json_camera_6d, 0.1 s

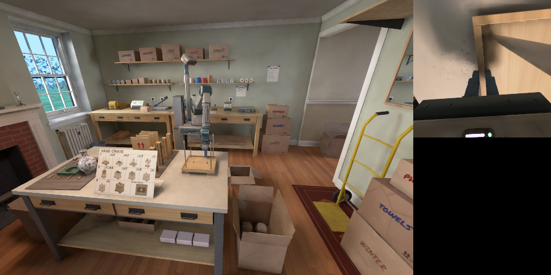R -7 163 1432, 1 94 35, -14 35 -93, 12. Base. Camera 725, -2 -93 -36
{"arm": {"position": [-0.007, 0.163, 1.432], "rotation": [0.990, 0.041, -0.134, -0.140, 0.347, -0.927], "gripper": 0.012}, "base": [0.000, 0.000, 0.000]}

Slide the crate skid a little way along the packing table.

{"arm": {"position": [-0.001, 0.158, 1.446], "rotation": [0.990, 0.039, -0.133, -0.138, 0.355, -0.924], "gripper": 0.000}, "base": [0.000, 0.000, 0.000]}
